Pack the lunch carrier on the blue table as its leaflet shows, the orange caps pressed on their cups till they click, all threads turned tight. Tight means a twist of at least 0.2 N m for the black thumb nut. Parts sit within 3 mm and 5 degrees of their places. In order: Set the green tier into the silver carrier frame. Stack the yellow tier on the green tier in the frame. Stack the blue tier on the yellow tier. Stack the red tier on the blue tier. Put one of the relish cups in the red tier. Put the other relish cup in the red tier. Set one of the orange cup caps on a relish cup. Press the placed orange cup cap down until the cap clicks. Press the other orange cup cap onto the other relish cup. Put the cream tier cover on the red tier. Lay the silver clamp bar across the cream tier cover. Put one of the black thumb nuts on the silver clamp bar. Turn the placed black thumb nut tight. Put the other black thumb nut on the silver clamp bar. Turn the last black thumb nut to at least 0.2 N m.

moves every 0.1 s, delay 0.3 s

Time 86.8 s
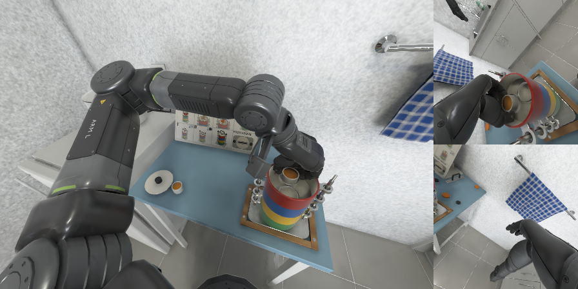C542 R617546248500600500532500595096t515488623i521606624m504606625r487607622l472604602e621544164 L541578305504596526406495534025t515481624i515425625m506456570r490460561l478460556e445528332 E534535

L498479500t500507500i500494500m500500501
L499462500r500501501l501500501
L499449500
L493443501499499500500r500500501l500501501e496479490
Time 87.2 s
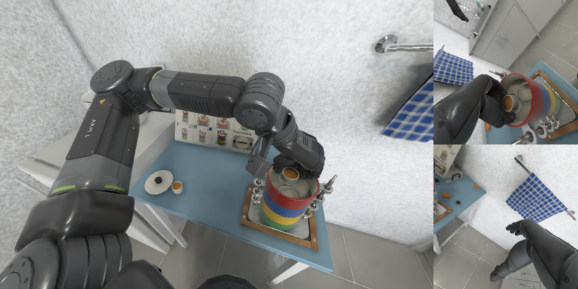C542 R617546248500600500532500595096t515488623i521606624m504606625r487607622l472604602e621544164 L541576305504596526406495534029t515484624i515422625m506457574r490459565l478460558e445527332 E534535

L485441503498497501500l500501501e487480490
L470455506495495502500e476489491
L455478510493492502500e461505495
L445504513491491502500e450519496
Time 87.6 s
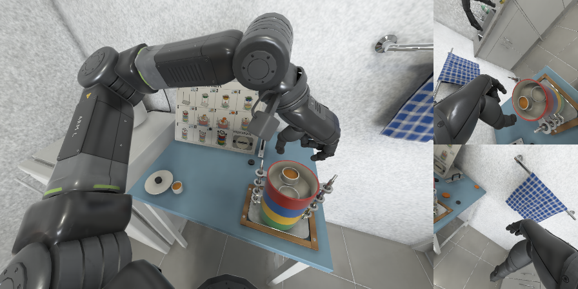C542 R617546248500600500532500595096t515488623i521606624m504606625r487607622l472604602e621544164 L540557306504597525406495533035t515488624i515419625m506457574r490460566l479461559e444521330 E534535

L444520514491491502500e446526494
L446528513490491503500
L448530513491491503500
L448531513491491502500
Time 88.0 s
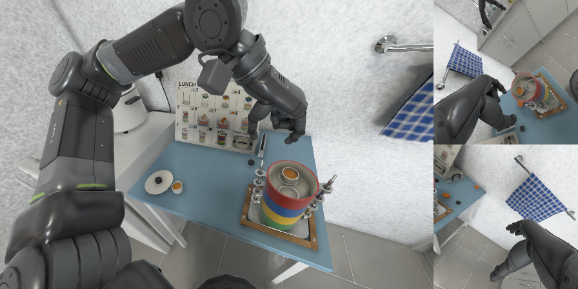C541 R617546248500600500532500595096t515488623i521606624m504606625r487607622l472604602e621544164 L523551309500599516403496524035t515488624i515419625m506457574r490460566l479461560e430522327 E534535

L447531513491491502500
L447531512491491501500
L447531512491491501500
L447531513491491501500
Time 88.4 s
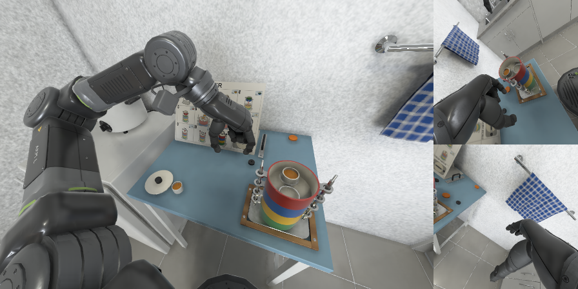C542 R617546248500600500532500595096t515488623i521606624m504606625r487607622l472604602e621544164 L505562313496600505401495514035t515488624i515419625m506457574r490460566l479461560e409535322 E534535

L447530513491491501500
L446531513491491501500
L447531513491491500500e472525455
Re502502502 L449533512491491500500e478523458
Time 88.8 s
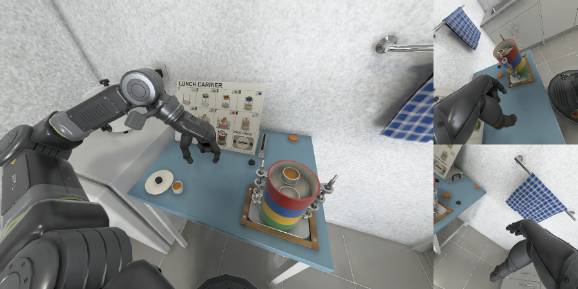C542 R617545248500600500532500595096t515488623i521606624m504606625r487607622l472604602e622544164 L485574318496600492400496502035t515488624i515419625m506457574r490460566l479461560e391549309 E534535

L453535512492492500500e482519461
L464534509494494500500e489511471
L479533505e494505482
L492524502e497502491
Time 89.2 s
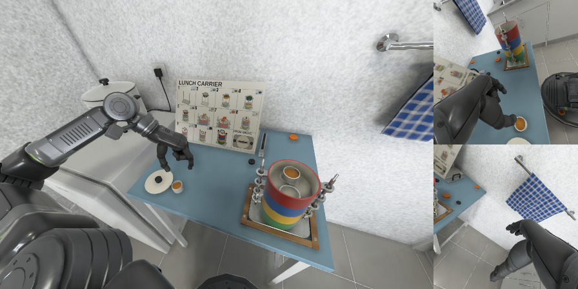C542 R617545248500600500532500595096t515488623i521606624m504606625r487607622l472604602e622544164 L464586322498598479401496490035t515488624i515419625m506457574r490460566l479461560e379559291 E534535

Le499501497
L501502501500499500500
hold
hold
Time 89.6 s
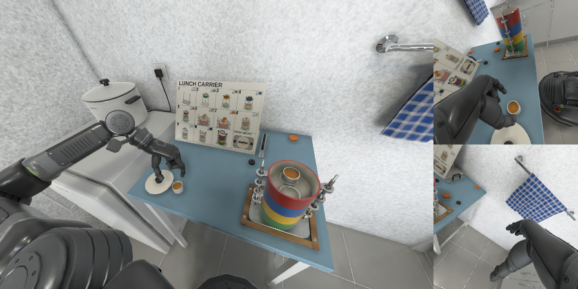C542 R617545248500600500532500595096t515488623i521606624m504606625r487607622l472604602e622545165 L454600324499596474401495485035t515488624i515419625m506457574r490460566l479461560e376563283 E534535

L500500500
hold
L500501500
L501510500
L501521500
L501527499
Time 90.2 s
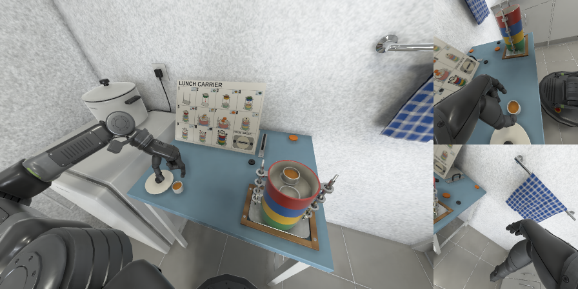C542 R617545248500600500532500595096t515488623i521606624m504606625r487607622l472604602e622545165 L454600324500596474401495484035t515488624i515419625m506457574r490460566l479461560e376563282 E534535

L500527500
L500522500
L500516500
L500508500
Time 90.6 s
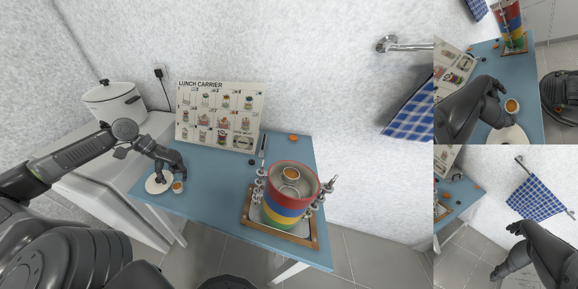C542 R617545248500600500532500595096t515488623i521606624m504606625r487607622l472604602e622545165 L454606324499596473401495484035t515488624i515419625m506457574r490460566l479461560e376562282 E534535

L500503500
hold
hold
hold
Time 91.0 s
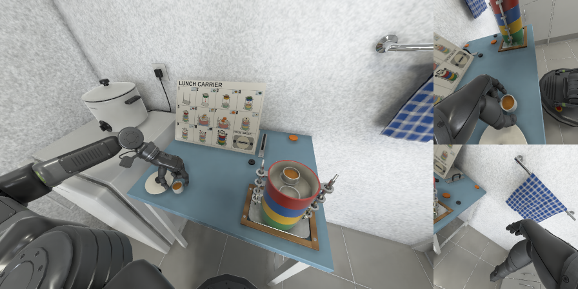C542 R617545248500600500532500595096t515488623i521606624m504606625r487607622l472604602e622545165 L454613324500596473401495484035t515488624i515419625m506457574r490460566l479461560e376562282 E534535

hold
L501499501
L502499501
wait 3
Lt500495500i500505500
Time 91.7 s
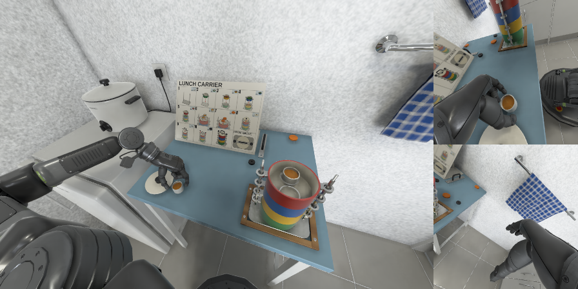C542 R617545248500600500532500595096t515488623i521606624m504606625r487607622l472604602e622545165 L454614324500596474401495484035t515488624i515419625m506457574r490460566l479461560e376562282 E534535

hold
Lt500495500i500505500
Lt500496500i500504500
Lt500496500i500504500
Lt500496500i500504500
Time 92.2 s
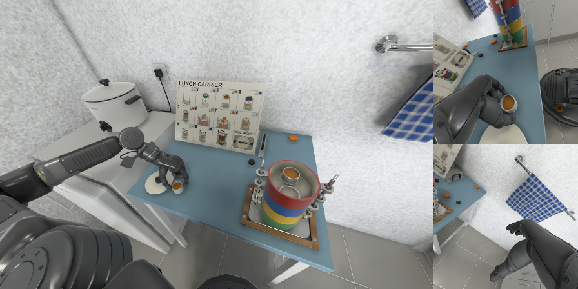C542 R617545248500600500532500595096t515488623i521606624m504606625r487607622l472604602e622545165 L454614324500596474401495484030t515485624i515423625m506457574r490460566l479461560e376562282 E534535

Lt500496500i500504500
Lt500496500i500504500
Lt500497500i500502500
Lt501491498i501508498m500500498r500500498l500499498
Lt501485496i502515496m500500497r500500497l501500497
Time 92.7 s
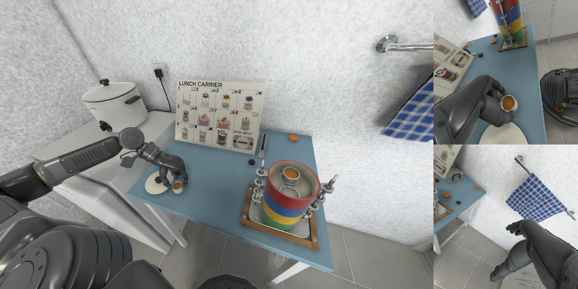C542 R617545248500600500532500595096t515488623i521606624m504606625r487607622l472604602e622545165 L454614324500596474401495484022t515479625i515428625m506457574r490460566l479461560e376562282 E534535

Lt501483496i502516496m500500497l501500497
Lt501483496i502517496m500500497r500500497l501499497
Lm500500497r500500497l501500498
Lm500500497l500500498
Lm500500497r500500497l500500498
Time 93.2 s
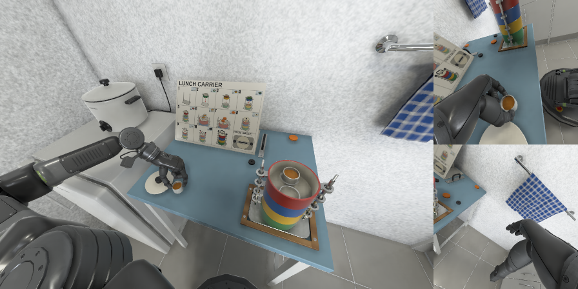C542 R617545248500600500532500595096t515488623i521606624m504606625r487607622l472604602e622545165 L454614324500596474401495484019t515477624i516429625m506457572r490460564l479461557e376562282 E534535

hold
L501497500t502483496m500500497r500499497l500499498
L501487500
L502473499500501501500m500500497r500499498l500499498e501504501
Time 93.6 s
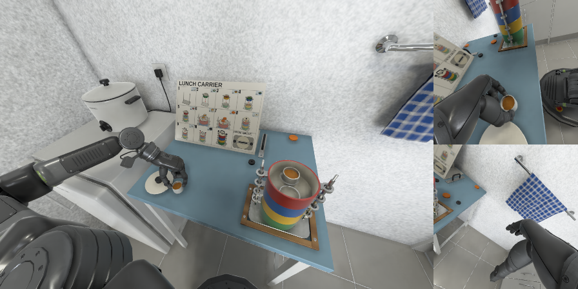C542 R617545248500600500532500595096t515488623i521606624m504606625r487607622l472604602e622545165 L454614324500596474401495484019t515477624i516430625m506457568r490460560l479460554e376562282 E534535

L511462496500502501500
L523456492500504500500
L536458487500506500500m500499499r499499499l500499499
L543462485500508500500
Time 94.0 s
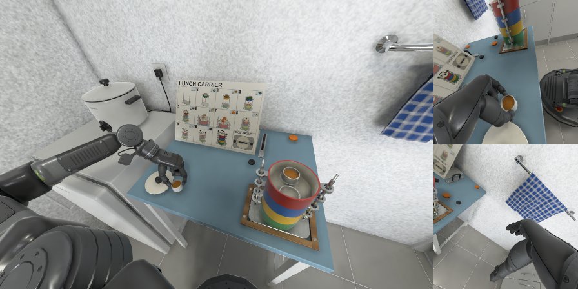C542 R617545248500600500532500595096t515488623i521606624m504606625r487607622l472604602e622545165 L455611324500596474401495484019t515477624i516430625m506457565r490459558l479459552e376562282 E534535

L548464483500509500500
L548465483499509500500
L548465483499508500500
L548464482499508500500
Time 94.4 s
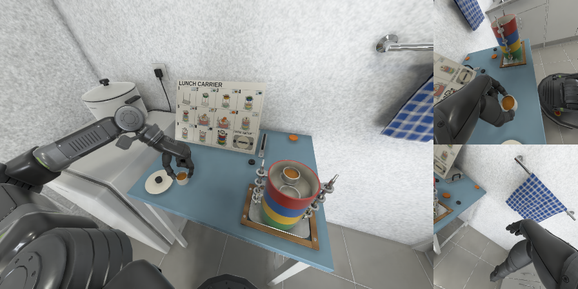C542 R617545248500600500532500595096t515488623i521606624m504606625r487607622l472604602e622545165 L466593320497597474400495492020t515477624i516430625m506456563r490458556l478458551e380559292 E534535

Re499500500 L548464482500508499500e539469539
L547464482500509499500
L546465483500508499500
L547465482500508500500
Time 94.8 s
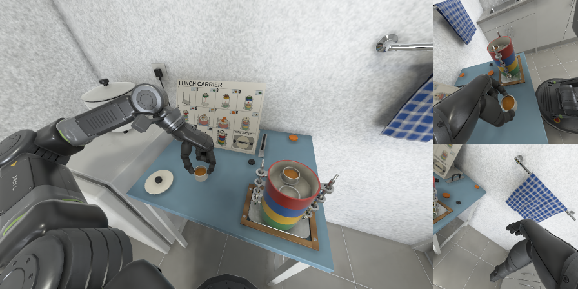C542 R617545248500600500532500595096t515488623i521606624m504606625r487607622l472604602e622545164 L485579313493596474400494503020t515477624i516430625m506456563r490458556l478458551e391550310 E534535

L547465483500508500500e551467523
L547464482500509499500e553467518
L546465482499509499500e553469513
L546466482499508499500e554472509
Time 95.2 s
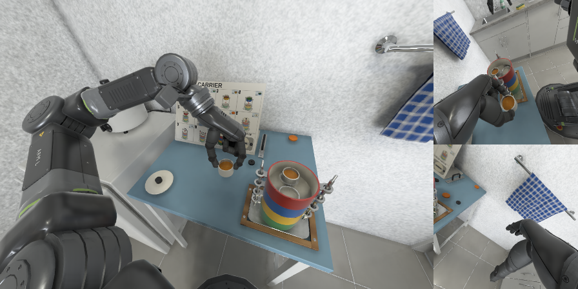C541 R617546248500600500532500595096t515488623i521606624m504606625r487607622l472604602e622545165 L503566307491596475401494515020t515477624i516430625m506456563r490458556l478458551e409538323 E534535

L548473482500508500500e557475506
L548485482500509500500e557482504
L538511485500507500500e542497505
L524534490500504499500e525511507
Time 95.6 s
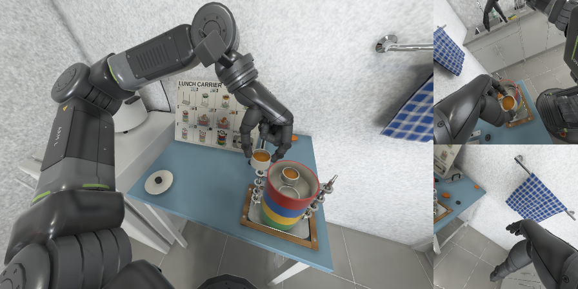C542 R617545248500600500532500595096t515488623i521606624m504606625r487607622l472604602e622545165 L521553300488596476404494527020t515477624i516430625m506456563r490458556l478458551e430525329 E534535

L510541496e508515507
L501533499e499512505
L498519500500500499500
hold
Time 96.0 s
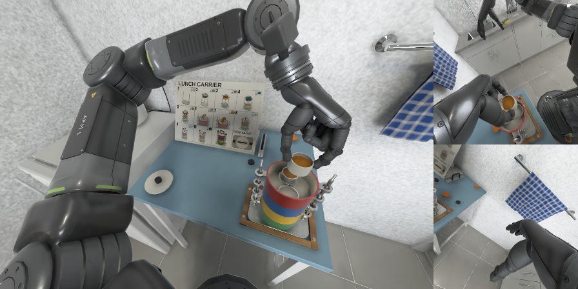C542 R617546248500600500532500595096t515488623i521606624m504606625r487607622l472604602e621545165 L537555294485596478407494536020t515477624i516429625m506456563r490458556l478458551e447522331 E534535

hold
hold
hold
hold
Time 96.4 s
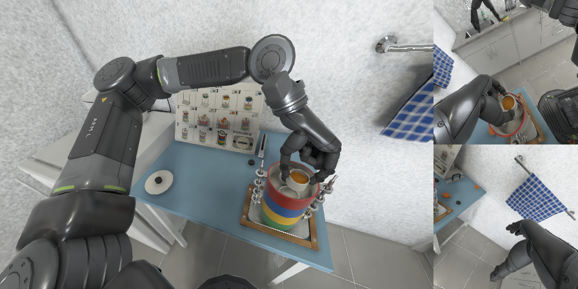C542 R617546248500600500532500595096t515488623i521606624m504606625r487607622l472604602e622545164 L538564294486596478407494536020t515477624i516429625m506456563r490458556l478458551e448526332 E534535

hold
hold
L497499499
L496499499
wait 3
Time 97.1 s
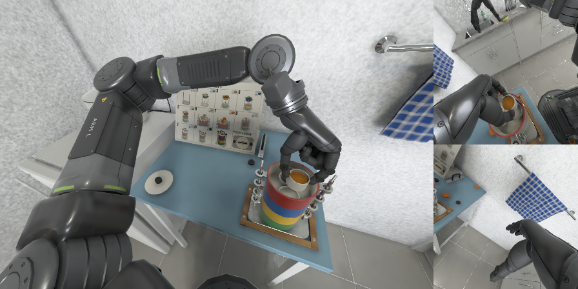C541 R617546248500600500532500595096t515488623i521606624m504606625r487607622l472604602e621545165 L538564294486596478407494536020t515477624i516429625m506456563r490458556l478458551e448526332 E534535

L498506501t503483496m500499500r500499499
L498514502
L498522501
L498524501500500499500
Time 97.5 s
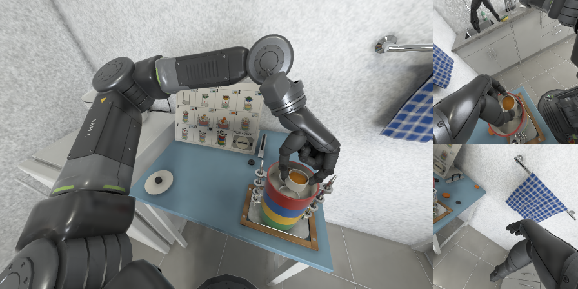C541 R617546248500600500532500595096t515488623i521606624m504606625r487607622l472604602e621545165 L537564294486596478407495536020t515477624i516429625m506456563r490458556l478458551e447526332 E534535

L498521500
L498516500
L498512499e500502500
L499510499
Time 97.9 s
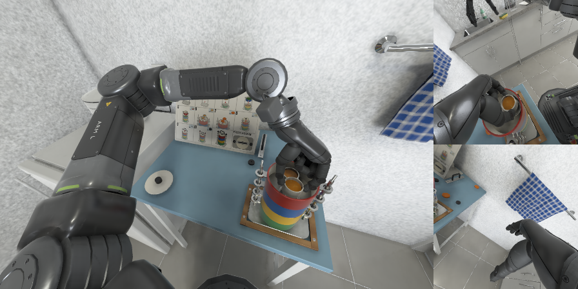C541 R617546248500600500532500595096t515488623i521606624m504606625r487607622l472604602e621545165 L537573294486596478407495536020t516477624i516429625m506455563r490457555l478458551e447530333 E534535

hold
L499501500
hold
hold
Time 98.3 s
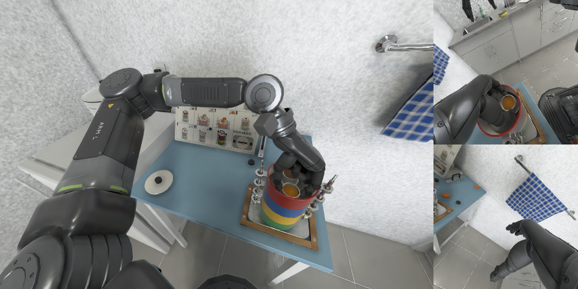C542 R617546248500600500532500595096t515488623i521606624m504606625r487607622l472604602e621545165 L537577294486596478407495536020t516477624i516430625m506455563r490457555l478458551e446532334 E534535

Lt500492498i500508498
Lt500501500i500501500
Li500499500
Lt500501500i500498500
Lt500501500i500498500
